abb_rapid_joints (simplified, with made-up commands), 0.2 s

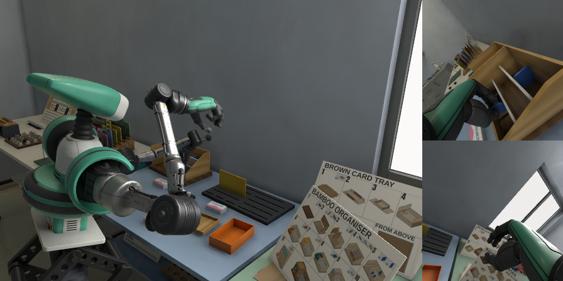R joints 89 73 -16 133 76 -98 46, 399 -268 1255, 50 0 -87, 87 1 50, 18, tips 15 30 124, 24 63 125, 7 63 125, -10 41 66, -21 39 59. L joints 60 15 -22 62 -19 -115 92, 611 361 843, -2 11 -99, 14 -98 -11, 1, tips 15 -37 124, 24 -53 125, 7 -54 125, -10 -43 56, -22 -42 51. Torso joints 204. Base. Camera -198 -1226 1605, 50 80 -33, 85 -52 1
T_ROB_R: MoveAbsJ [88.7,73.5,-15.8,133.5,75.9,-98.5,46.1], v10, fine, tool0;
T_ROB_R: g_MoveTo 18.2;
T_ROB_R: Set_thumb [15.0,30.2,124.3];
T_ROB_R: Set_index [23.5,63.5,125.0];
T_ROB_R: Set_middle [6.7,63.3,125.4];
T_ROB_R: Set_ring [-9.8,40.5,65.7];
T_ROB_R: Set_little [-21.4,38.7,59.3];
T_ROB_L: MoveAbsJ [60.0,15.0,-21.6,62.0,-18.7,-115.4,92.4], v10, fine, tool0;
T_ROB_L: g_MoveTo 1.3;
T_ROB_L: Set_thumb [14.9,-37.0,124.0];
T_ROB_L: Set_index [24.2,-52.7,125.4];
T_ROB_L: Set_middle [6.6,-53.9,125.4];
T_ROB_L: Set_ring [-10.4,-42.6,55.8];
T_ROB_L: Set_little [-21.9,-41.6,50.6];
Set_torso [204.5];
Set_base [0.0,0.0,0.0];

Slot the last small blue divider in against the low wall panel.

T_ROB_R: MoveAbsJ [88.9,73.3,-16.0,133.4,75.8,-98.6,46.1], v10, fine, tool0;
T_ROB_R: g_MoveTo 18.4;
T_ROB_R: Set_thumb [15.3,30.9,124.4];
T_ROB_R: Set_middle [6.7,62.7,125.4];
T_ROB_R: Set_ring [-9.8,40.6,65.5];
T_ROB_R: Set_little [-21.2,38.6,59.3];
T_ROB_L: MoveAbsJ [61.6,11.3,-17.1,56.9,-24.4,-115.6,95.0], v150, fine, tool0;
T_ROB_L: g_MoveTo 0.0;
T_ROB_L: Set_thumb [17.9,-51.0,119.0];
T_ROB_L: Set_index [22.4,-45.8,122.7];
T_ROB_L: Set_middle [5.7,-47.5,122.1];
T_ROB_L: Set_ring [-10.6,-42.9,55.5];
T_ROB_L: Set_little [-21.2,-40.7,51.4];
